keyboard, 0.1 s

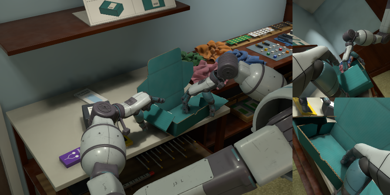R 216 905 1353, 6 100 -3, -91 7 42, 93, tips 22 0 153, 30 115 155, 6 114 154. L 14 823 1215, 47 75 46, -54 66 -52, 77, tips 21 9 153, 21 -123 155, 8 -55 93. Base. Camera 1732, -1 52 85, 100 2 0

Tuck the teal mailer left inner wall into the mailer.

R> z7 L> d4 f5 w3 i1 l1 thumb 0 -3 1 index 0 2 1
